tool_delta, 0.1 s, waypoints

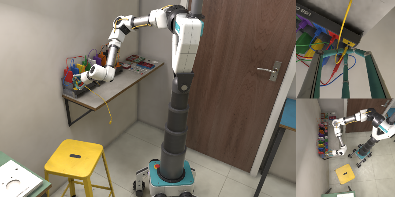R -451 816 1500, -63 57 53, -64 1 -77, 3, tips 0 -12 199, 4 4 198, -5 3 198. Base. Camera 1737, 2 52 85, 100 -4 0

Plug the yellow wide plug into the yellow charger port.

R500500500501500500517t501527488i487481491m511481492 B500500500
